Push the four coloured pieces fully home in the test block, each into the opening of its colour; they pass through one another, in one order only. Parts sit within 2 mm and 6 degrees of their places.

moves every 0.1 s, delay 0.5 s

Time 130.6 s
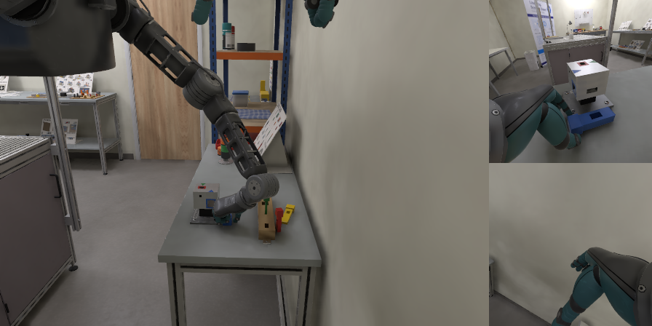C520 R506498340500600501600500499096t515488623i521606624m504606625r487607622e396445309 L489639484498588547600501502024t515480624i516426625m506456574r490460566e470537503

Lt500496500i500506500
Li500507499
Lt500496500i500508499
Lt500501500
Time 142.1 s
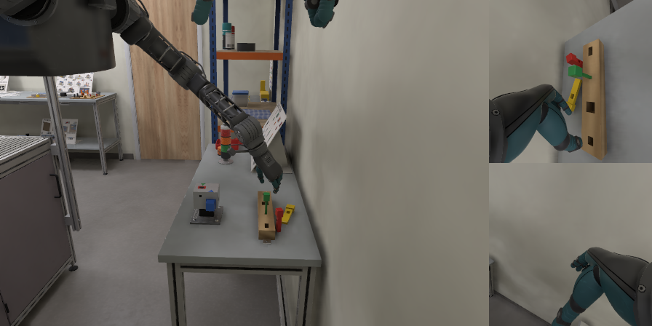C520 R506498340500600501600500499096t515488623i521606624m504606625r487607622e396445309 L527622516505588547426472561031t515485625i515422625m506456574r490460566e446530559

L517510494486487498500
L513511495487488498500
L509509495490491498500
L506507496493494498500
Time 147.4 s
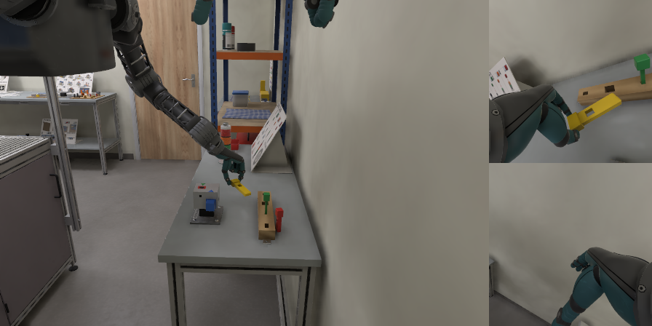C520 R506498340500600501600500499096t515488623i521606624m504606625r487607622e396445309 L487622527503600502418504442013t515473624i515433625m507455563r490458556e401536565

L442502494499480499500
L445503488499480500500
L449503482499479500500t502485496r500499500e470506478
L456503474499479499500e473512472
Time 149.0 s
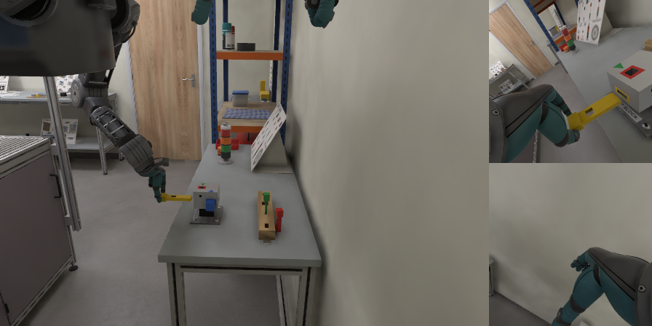C520 R506498339500600501600500499096t515488623i521606624m504606625r487607622e396445309 L431627499506600502499502400013t515473624i515433625m507455563r490457556e367547531

L511501501
L509500500
L506500500
hold
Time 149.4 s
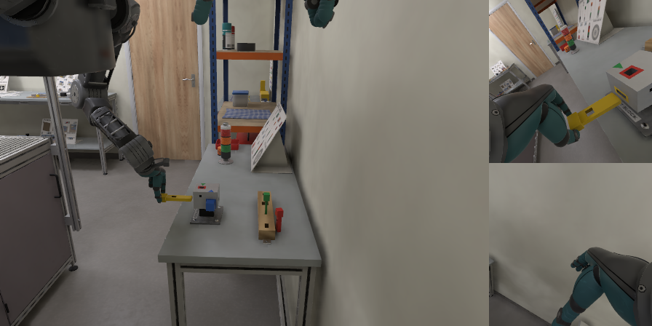C520 R506498340500600501600500499096t515488623i521606624m504606625r487607622e396445309 L432627499506600502500502400013t515473624i515433625m507455563r490457556e367547531

hold
hold
L508499500
L517499499
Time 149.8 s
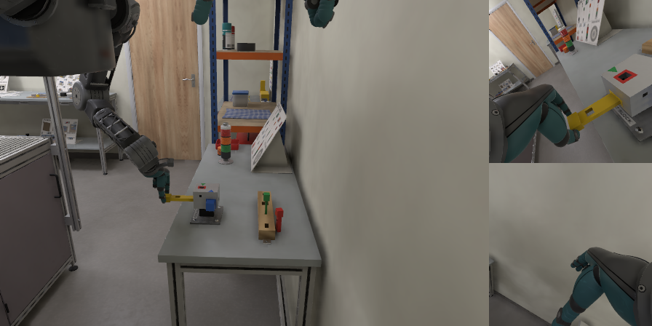C520 R506498340500600501600500499096t515488623i521606624m504606625r487607622e396445309 L436627500507600502500502400013t515473624i515433625m507455563r490457556e369548530

L525500499
L526500499e518511496
L526500499
L527499499
L523500499500501500500
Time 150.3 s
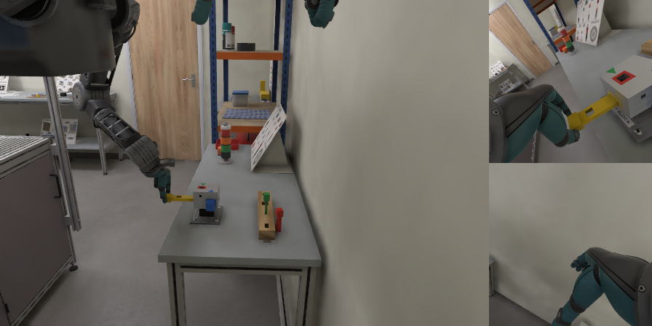C520 R506498340500600501600500499096t515488623i521606624m504606625r487607622e396445309 L437627500507600502500502400013t515473624i515433625m507455563r490457556e371550530

L520500500
L515500500
L511500499
hold
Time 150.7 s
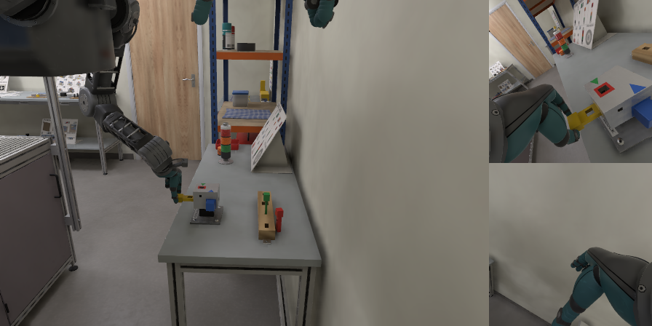C520 R506498340500600501600500499096t515488623i521606624m504606625r487607622e396445309 L447627500507600502500502400013t515473624i515433625m507455563r490457556e376553528

L502499500
hold
Lt503486496
hold
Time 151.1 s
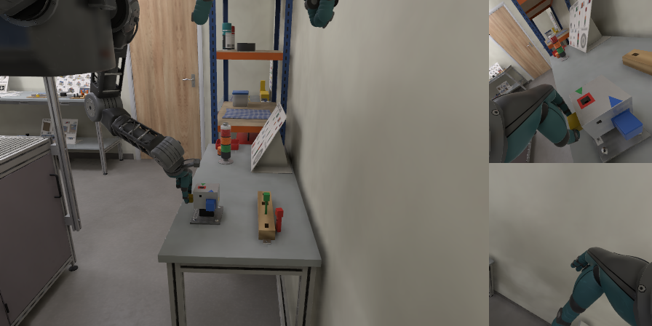C520 R506498340500600501600500499096t515488623i521606624m504606625r487607622e396445309 L455627500507600502499502400013t515473624i515433625m507455563r490457556e382556526

Lt502493498i501508498
L501500500t499500500i500500501
L500500500t500502500i500498500
Lt500504500i500496500
L498500500t501509500i501491499m500501503r500501502
Lt500509500i500491500m500501506r500501505
L494495500t500506500i500495500r500501505
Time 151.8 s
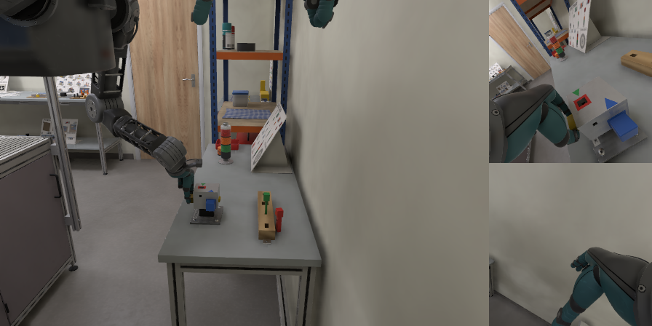C520 R506498340500600501600500499096t515488623i521606624m504606625r487607622e396445309 L456627499507600502499502400014t515473624i515432625m507455563r490457556e382556525

L489487500m500500506r500501505
L487478498501504500500m499500506r500501505
L492470495501512501500r500501504e496492518
L505468492501518501500i500501500r500501503e506495520
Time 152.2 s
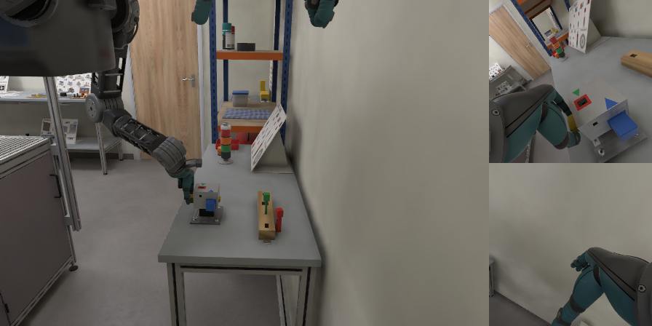C520 R506498340500600501600500499096t515488623i521606624m504606625r487607622e396445309 L456627499507600502499502400023t515479624i515426625m507456564r490457557e382556526

L519471490501520501500m500500501e516501516
L533478486500520501500t500497500i500503500e526507508
L544485484500520501500t501492499i501508499m500500499r500500499e534510503
L551491484500520501500t500497500i500503500m500500501r500500501e539511499
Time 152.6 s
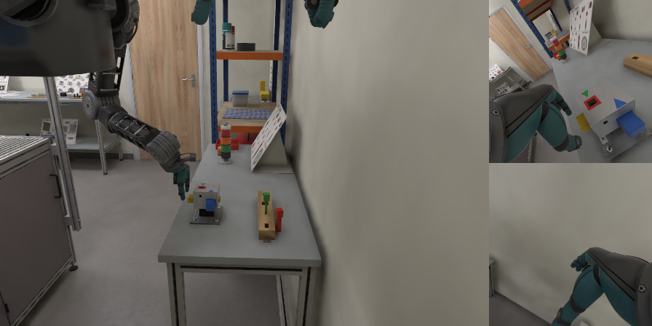C520 R506498339500600501600500499096t515488623i521606624m504606625r487607622e396445309 L452619498507600502492502400029t515483624i515423625m506457573r490459564e378554529

L555496483501520501500t500500501i500499500e542510496
L556499483501520501500t500502501i500498501r500500501e543509495
L557501483500520501500i500499500e543506494
L557502484500520501500e542504494
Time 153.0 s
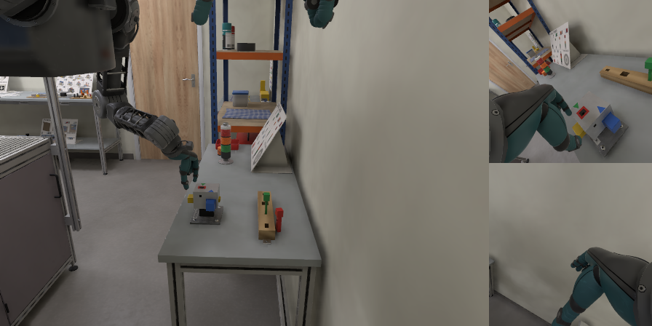C520 R506498340500600501600500499096t515488623i521606624m504606625r487607622e396445309 L463610493505600501465503406024t515481624i515426625m506457574r490460565e388555534

L558502484500520501500i499501500e542501493
L558503484500520501500e542499493
L557504484500520501500e541497493
L554505485500520501500e539495494
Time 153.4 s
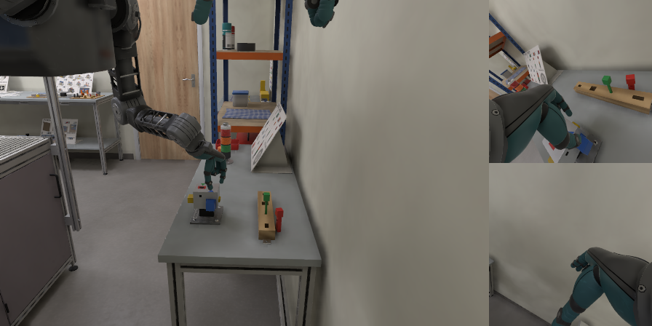C520 R506498340500600501600500499096t515488623i521606624m504606625r487607622e396445309 L485609487503600501441503419024t515480625i516426626m506457574r490460566e405559532

L550507486500520501500e536493495
L543510489500520500500
L535514492500519500500
L524515495500517501500
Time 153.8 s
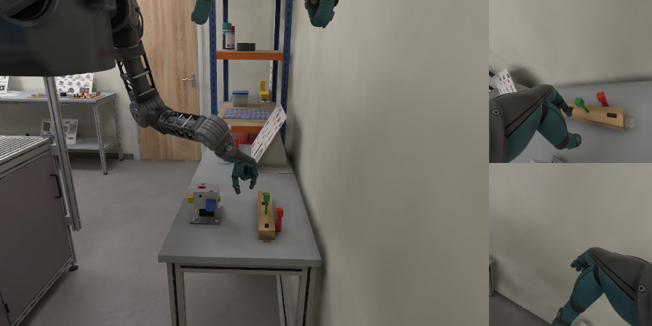C520 R506498340500600501600500499096t515488623i521606624m504606625r487607622e396445309 L506610482501600501423502436024t515480625i515426626m506457575r490460566e418559530

L513514498500513501500
L505510499499508500500
L500507500
L500502500
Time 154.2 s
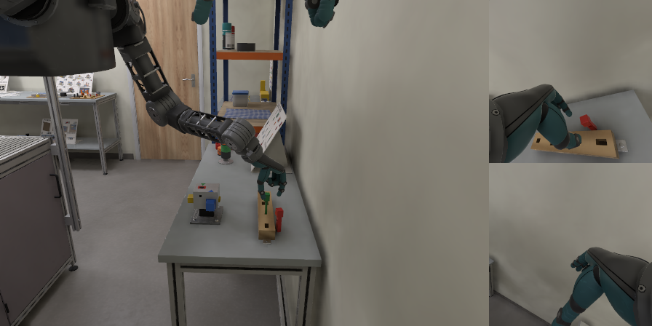C520 R506498340500600501600500499096t515488623i521606624m504606625r487607622e396445309 L527614477500600501407501462024t515480625i515426626m506457574r490460566e435556528

hold
hold
L500508501t500496499i500504499m500500499
L500516501t500492499i501509499m500500498r500500498
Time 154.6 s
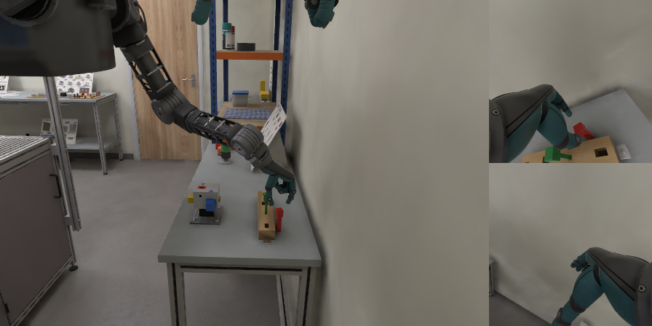C520 R506498340500600501600500499096t515488623i521606624m504606625r487607622e396445309 L530618476499600501403500475024t515480625i515426626m506457574r490460566e437555528

L499520500t500495500i500505500m500499500r500501500
L499518500500501500500t500501500i500499500
L500511500t500496499i500504499m500499500r500500499
Lt500501500i500501500m500500501r500499500
Lt500495499i500507499m500500499r500499499
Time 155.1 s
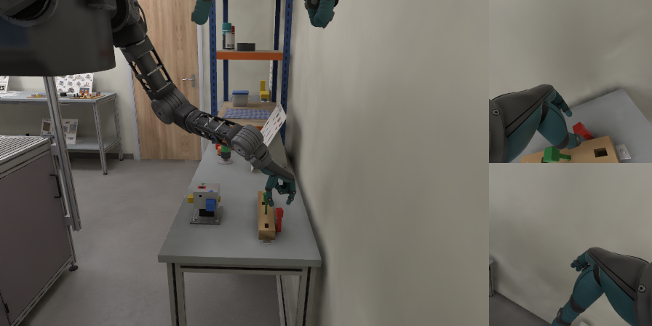C520 R506498340500600501600500499096t515488623i521606624m504606625r487607622e396445309 L530620477500600501403500474021t515479624i515428625m506457574r490460566e437555528

Lt500498501i500502501m500500501r500500501
Li500503501
Lt500498501i500503501m500500501
Lt500496500i500506500
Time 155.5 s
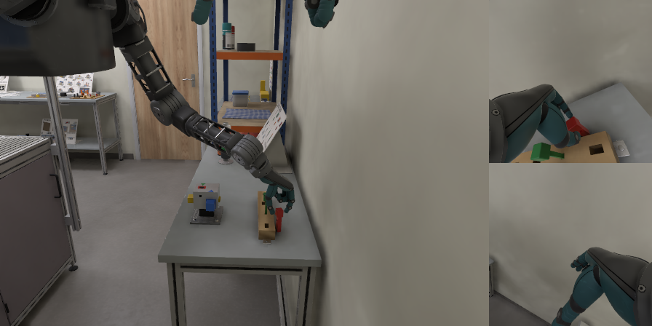C520 R506498340500600501600500499096t515488623i521606624m504606625r487607622e396445309 L530626477499600501403500475015t515474624i515432625m506456574r490460565e437556526

Lt500495500i501507500
Lt500499499i500503499
Lt500493498i501508497m500500499r500500499
Lt501487496i502513495m500500497r500500497
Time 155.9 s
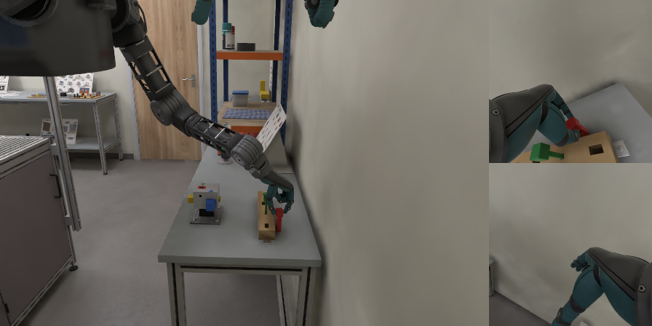C520 R506498340500600501600500499096t515488623i521606624m504606625r487607622e396445309 L530626477500600501403500475011t515472624i515435626m506456574r490460566e437556526

Lt502483495i503515494
Lm500500497r500500497
Lm500500497r500500497
Lm500500497
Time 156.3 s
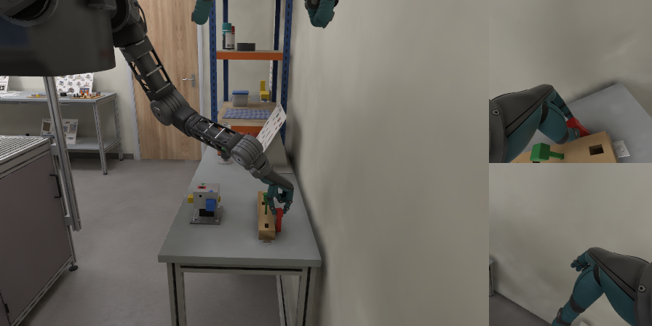C520 R506498340500600501600500499096t515488623i521606624m504606625r487607622e396445309 L530626477500600501403500475008t515471625i516439626m506456574r490460566e437556526

Lm500500497r500500497
hold
L500496499500501500500m500500497r500499497
L501488499500503500500
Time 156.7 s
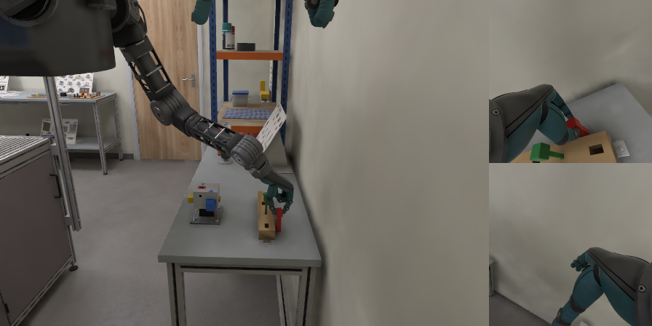C520 R506498340500600501600500499096t515488623i521606624m504606625r487607622e396445309 L530626477500600501403500475007t515470624i517440625m506456571r490460562e437556526

L501480499500508500500
L500474499500514500500m500500497r500499498e504491522
L494473500500518500500e502489529
L488474502500520500500e499487532
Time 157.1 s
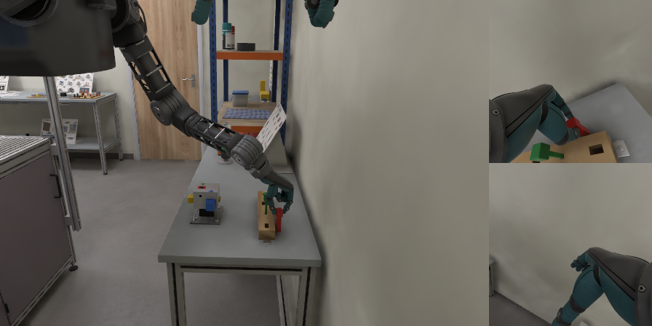C520 R506498340500600501600500499096t515488623i521606624m504606625r487607622e396445309 L530626477499600501403500475007t515470624i517440625m506456568r490460559e437556527

L481478504500520500500e494486534
L477481506500520500500
L473484508500520500500
L470485509500521501500
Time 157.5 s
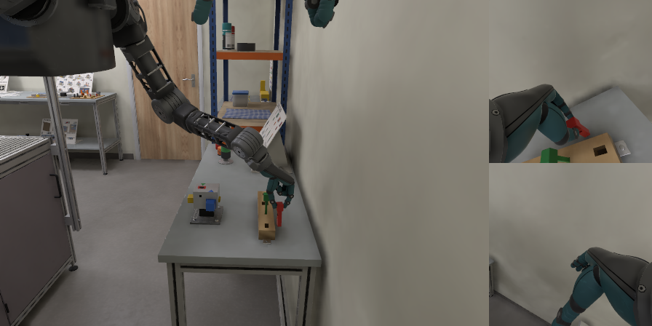C520 R506498339500600501600500499096t515488623i521606624m504606625r487607622e396445309 L530618476500600501401500489007t515470624i517440625m506456565r490458557e438553534

L467487510500521501500
L467487511500520501500
L466488513500520500500
L466488514500520500500
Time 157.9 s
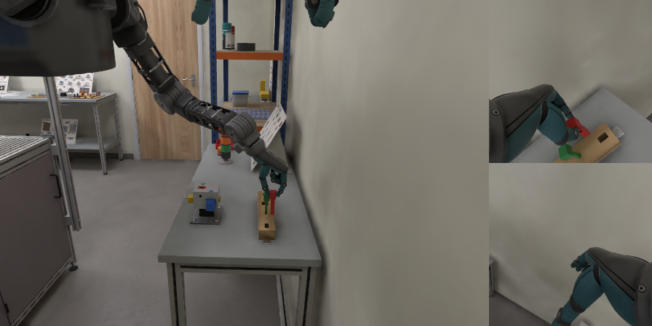C520 R506498340500600501600500499096t515488623i521606624m504606625r487607622e396445309 L524610477500600501401500513007t515470624i517440625m506456563r490458556e435549544

L465489515500521501500t503484495i501514495m500499499r500499500
L466488514500520501500
L468488515500520501500
L467489514500520501500
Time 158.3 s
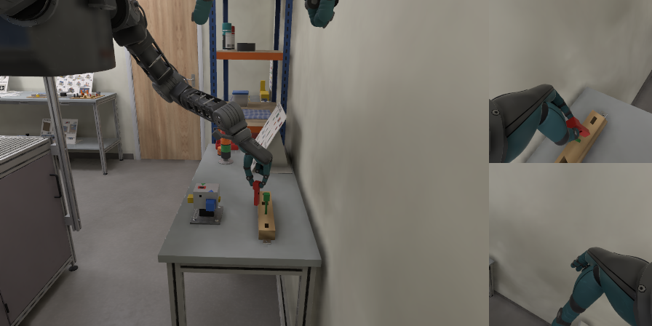C520 R506498340500600501600500499096t515488623i521606624m504606625r487607622e396445309 L510603482500600502410500543007t515470624i517440625m506456563r490458556e429537562

L468490515500521500500
L468491514500521500500
L469492514500520500500
L471494513500520501500
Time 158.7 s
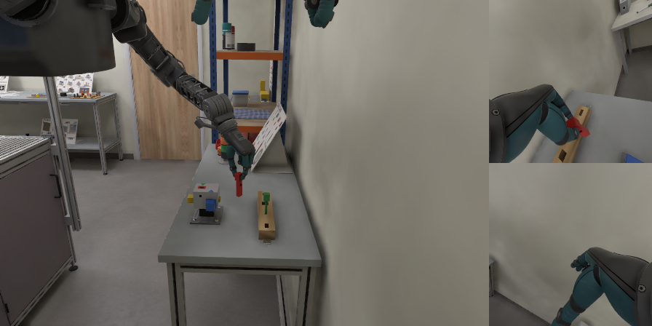C520 R506498340500600501600500499096t515488623i521606624m504606625r487607622e396445309 L497599486501600502424499564007t516470624i516440625m506455563r490457556e426527571

L472497512500520501500
L475499511500521501500
L478503509500520500500
L483506508500519500500
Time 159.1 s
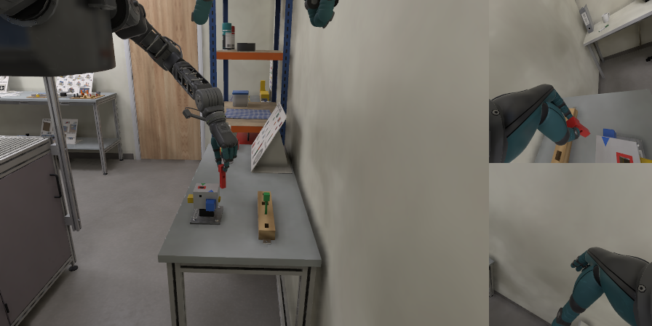C520 R506498340500600501600500499096t515488623i521606624m504606625r487607622e396445309 L483594492502600502448499585007t517469624i516440625m506455562r490457556e422509581

L488507505500516500500
L493507503500513500500
L497505501500509500500
L499503500
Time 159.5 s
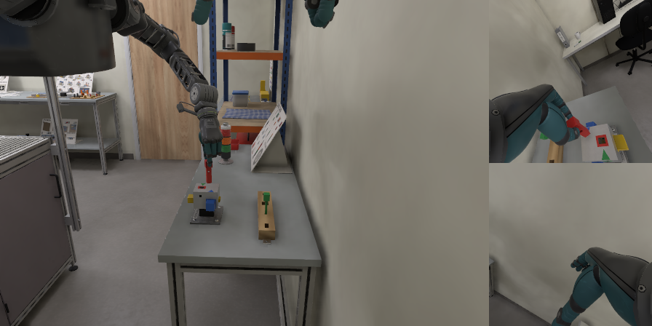C520 R506498340500600501600500499096t515488623i521606624m504606625r487607622e396445309 L472593497501600502474499597007t517469624i516440625m506455562r490457556e421501583

hold
Lt500484495
hold
hold
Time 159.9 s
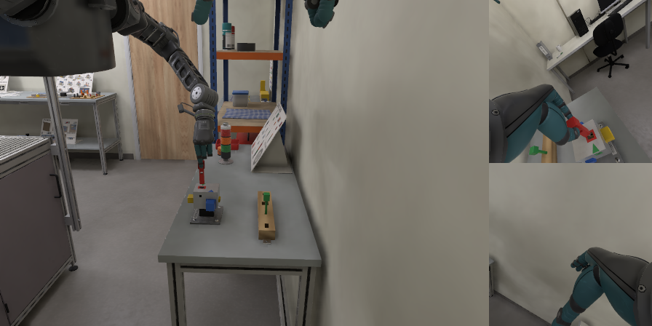C520 R506498340500600501600500499096t515488623i521606624m504606625r487607622e396445309 L467596498502600501493499600007t517469624i516440625m506455562r490457556e421502583

L500501500501501500500
L500502501501502500500
L500503501500503500500
L500502501500504500500
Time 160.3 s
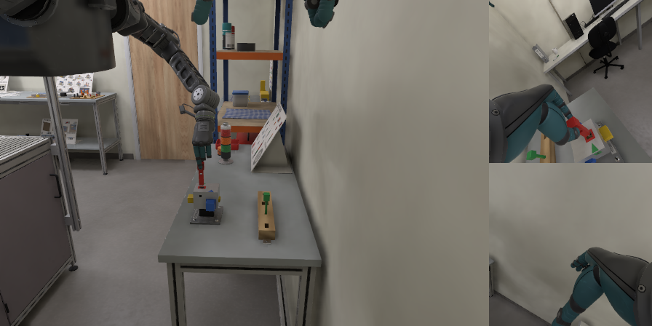C520 R506498340500600501600500499096t515488623i521606624m504606625r487607622e396445309 L467596499502600501496499600007t516469624i516440625m506455562r490457556e421502583

L501502500500504501500
L501502500501504500500
L501504500500503500500
L500505500500502500500
